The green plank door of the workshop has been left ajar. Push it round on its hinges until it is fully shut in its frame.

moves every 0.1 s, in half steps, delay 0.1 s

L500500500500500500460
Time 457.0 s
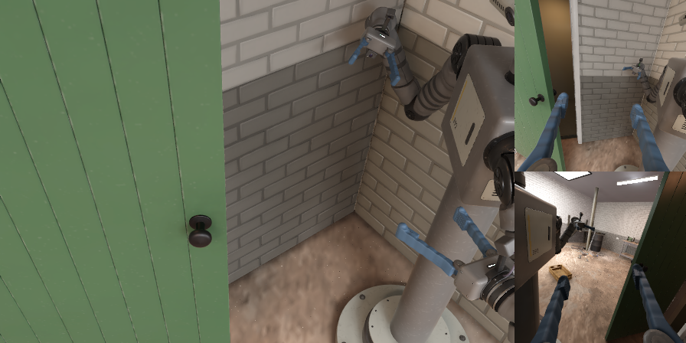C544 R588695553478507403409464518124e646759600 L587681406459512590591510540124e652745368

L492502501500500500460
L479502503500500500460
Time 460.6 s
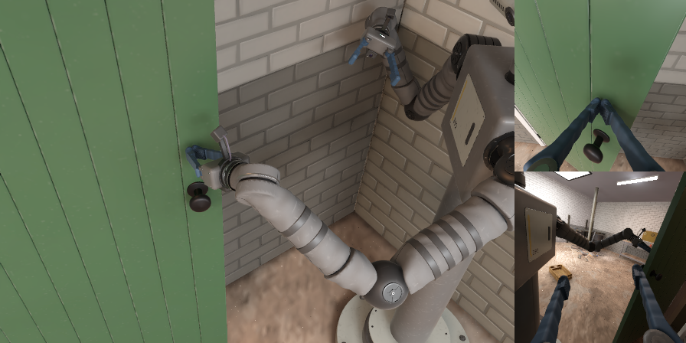C544 R588695553478507403409464518124e646759600 L466696470439534572578511561000e570719396

L460500636499492504500
L456500636499492504500e462494606
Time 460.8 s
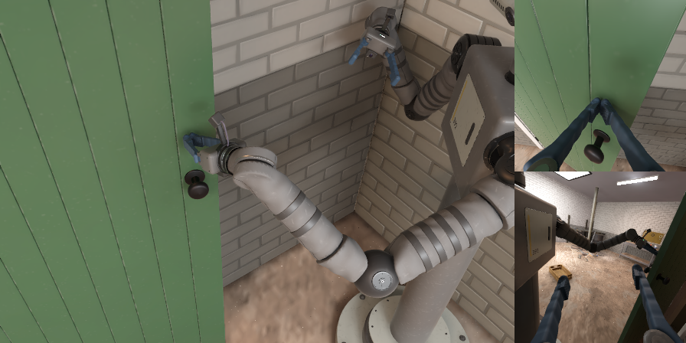C544 R588695553478507403409464518124e646759600 L463696481438534570577512563000e567718403

L455500631499492504500
L452500627499490504500
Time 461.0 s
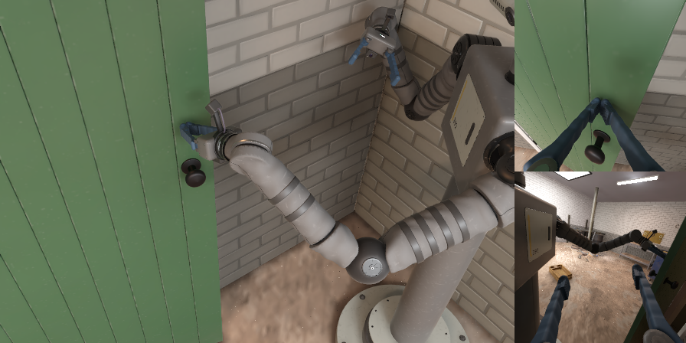C544 R588695553478507403409464518124e646759600 L460696489436533569576512564000e565718407

L453500619499490504500
L452500609499492504500
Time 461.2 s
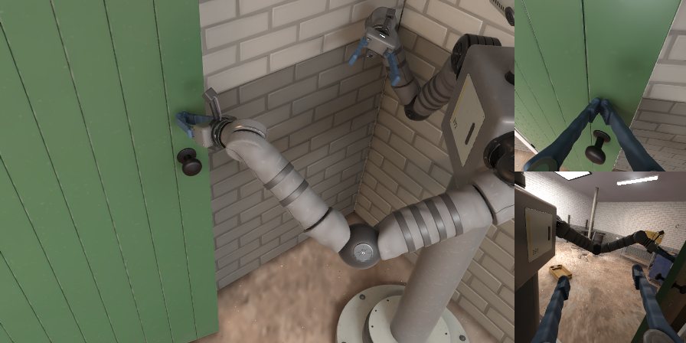C544 R588695553478507403409464518124e646759600 L456696498434533568574513566000e563717416

L451500601499492504500
L452500591499492504500
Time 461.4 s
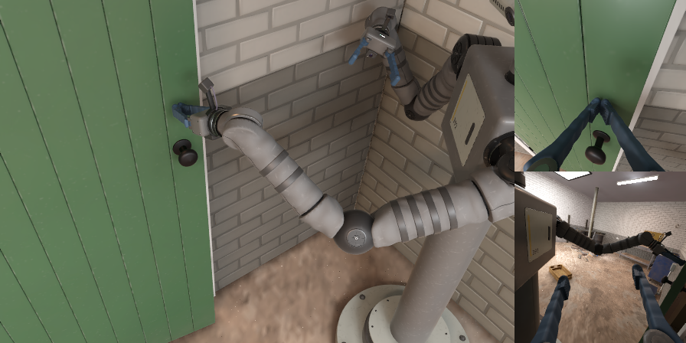C544 R588695553478507403409464518124e646759600 L453696507433532567573514567000e560715424

L453500583499492504500
L456500575
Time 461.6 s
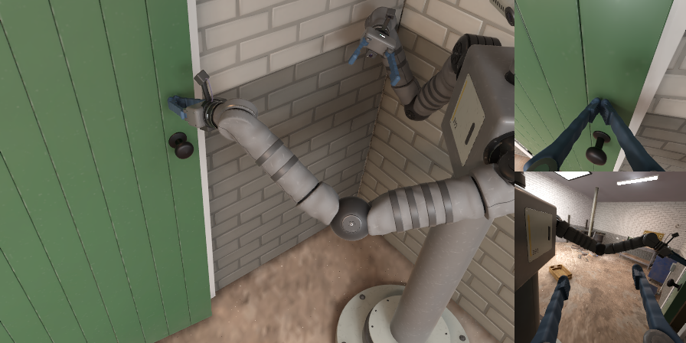C544 R588695553478507403409464518124e646759600 L449696514431532565572514568000e559712431

L459500565500494502500
L462500558500494502500
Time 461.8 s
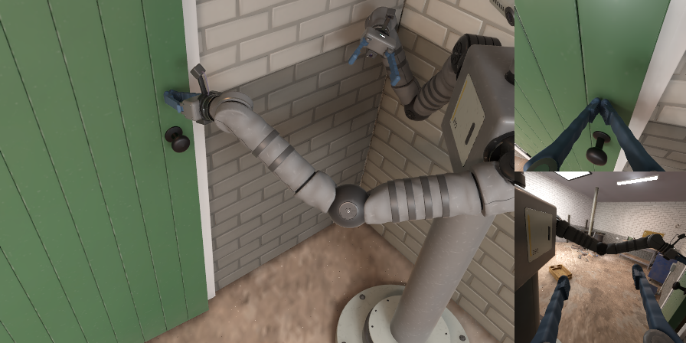C544 R588695553478507403409464518124e646759600 L445696521430531564570515570000e558707441

L467502550500494502500
L472500545
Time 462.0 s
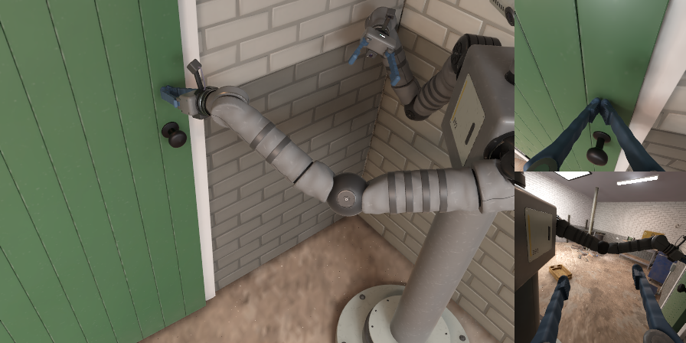C544 R588695553478507403409464518124e646759600 L443696525429531563569515570000e557705443

L475502537
L480500532500496502500
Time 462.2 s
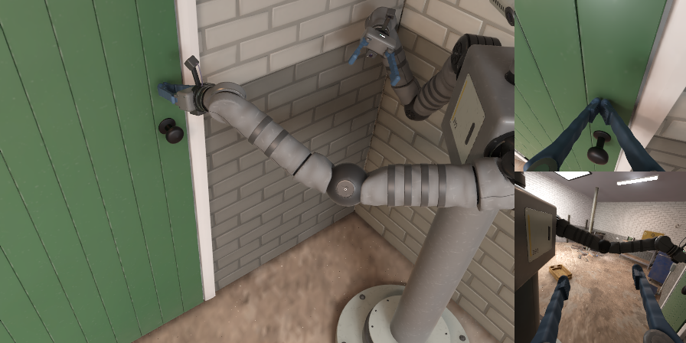C544 R588695553478507403409464518124e646759600 L441696528428531563569516571000e557702448

L483500520
L490500513
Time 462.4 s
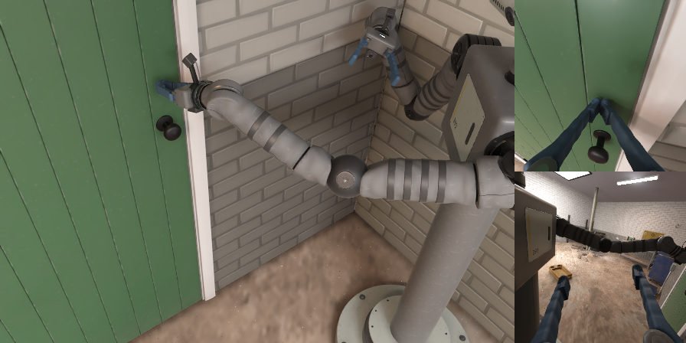C544 R588695553478507403409464518124e646759600 L439696530428530562568516571000e557699451

hold
hold
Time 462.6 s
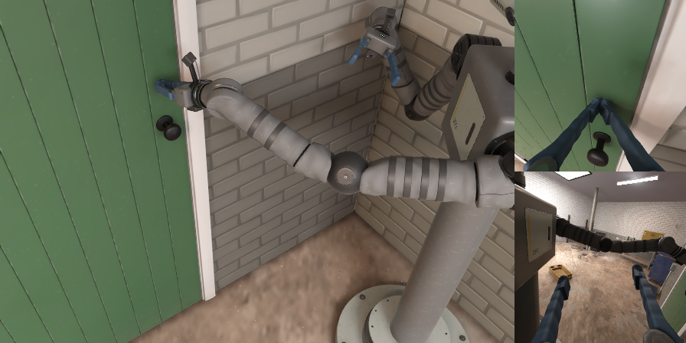C544 R588695553478507403409464518124e646759600 L438696531427530562568516572000e557698453

hold
L500500502
L507500495
L518500482
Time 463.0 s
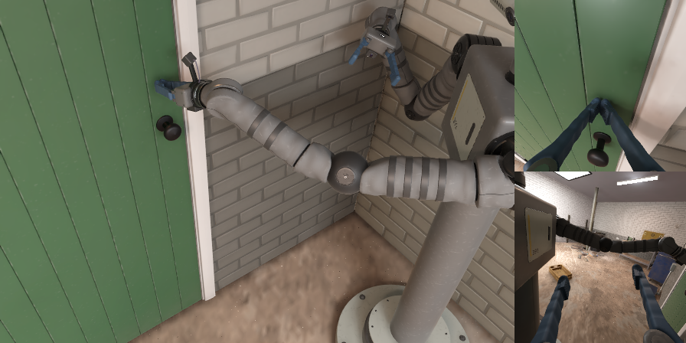C544 R588695553478507403409464518124e646759600 L438696531427530561567516572000e557698453

L538498456e499552427
L559500431500500498540e502568387
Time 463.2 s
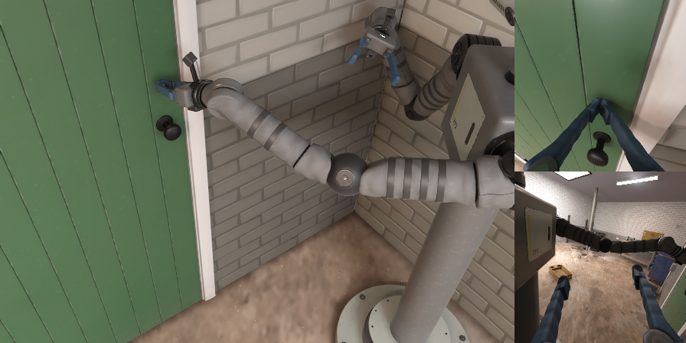C544 R588695553478507403409464518124e646759600 L440696530427530561567516572000e557701449

L580502413500500498540
L595506403500502498540
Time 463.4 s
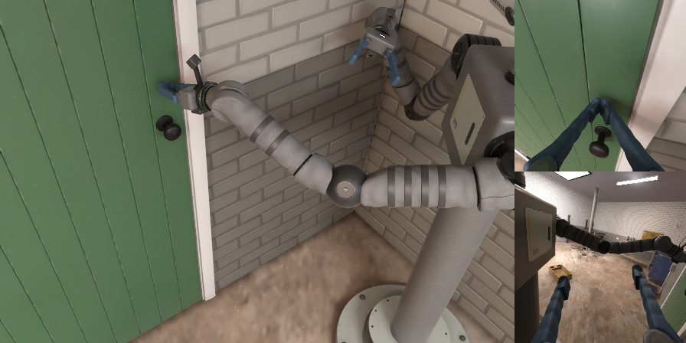C544 R588695553478507403409464518124e646759600 L442695526427530561567516572000e557704445

L599506402500502500540
L593504405500502500540
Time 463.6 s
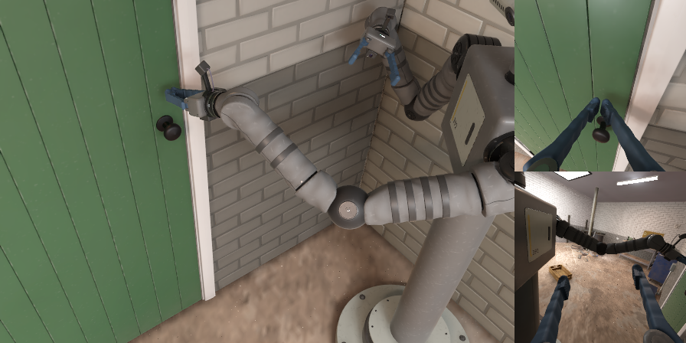C544 R588695553478507403409464518124e646759600 L451696517427530561567516573025e559713429

L574502425498502500540
L553500444498502498540
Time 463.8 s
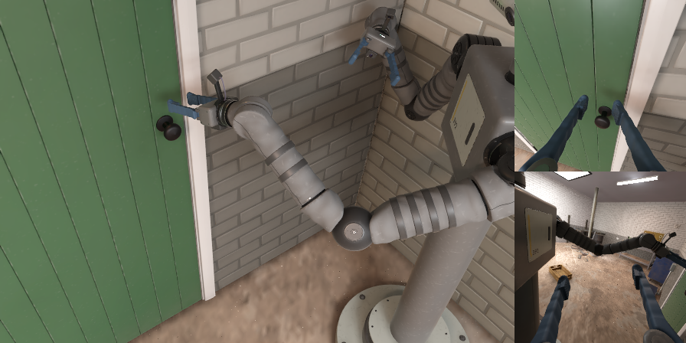C544 R588695553478507403409464518124e646759600 L457696511427530561567516573053e561716424

L532500468500502498540
L516500484500502498532
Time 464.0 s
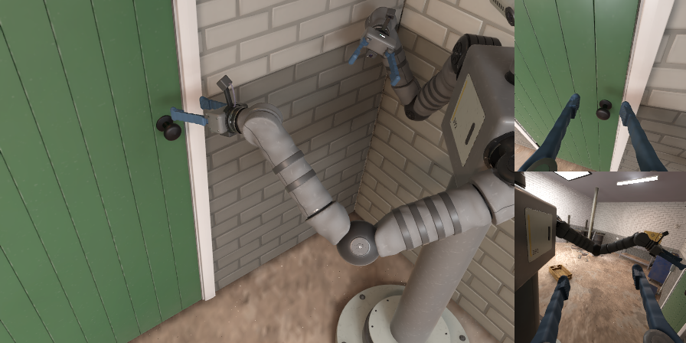C544 R588695553478507403409464518124e646759600 L461696506427530561567517572092e563718418

hold
L502500498
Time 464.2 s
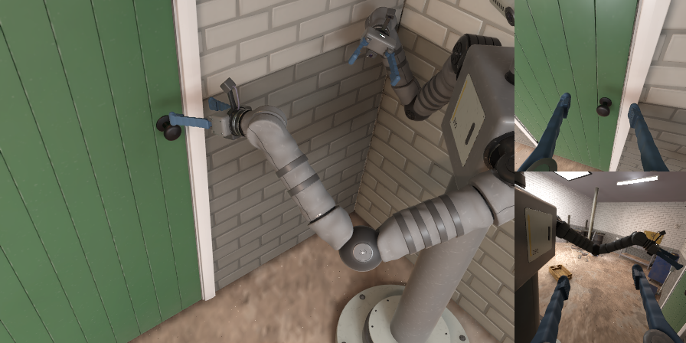C544 R588695553478507403409464518124e646759600 L463696504427531561568516572124e563718415

hold
hold
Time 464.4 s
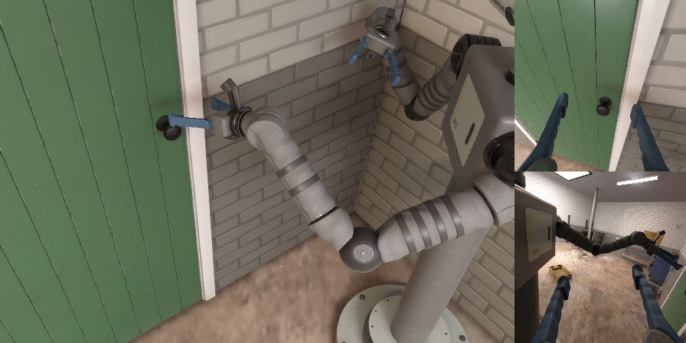C544 R588695553478507403409464518124e646759600 L464696504427531562568516572124e563718415

hold
hold
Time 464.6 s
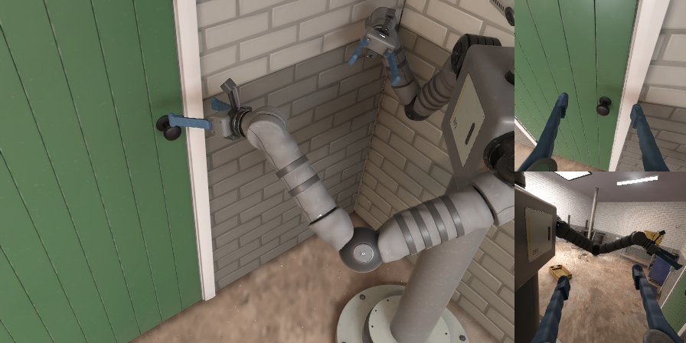C544 R588695553478507403409464518124e646759600 L464696504428531562568516572124e564718415

hold
hold
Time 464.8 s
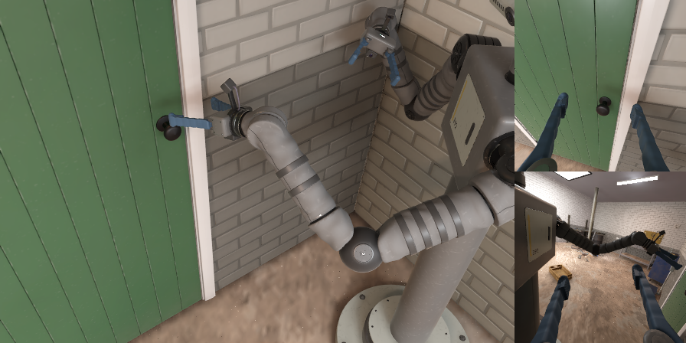C544 R588695553478507403409464518124e646759600 L464696504428531562568516572124e564718415

hold
hold
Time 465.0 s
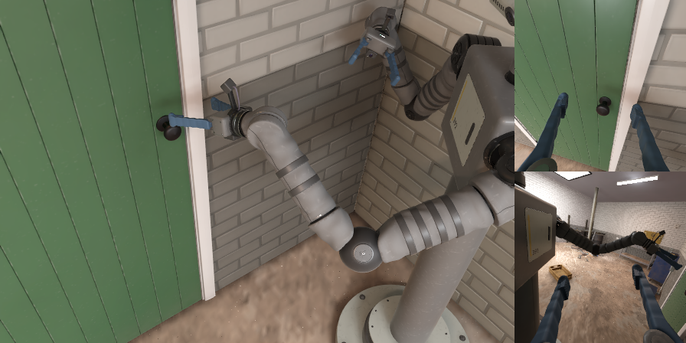C544 R588695553478507403409464518124e646759600 L464696504428531562568516572124e564718415

done
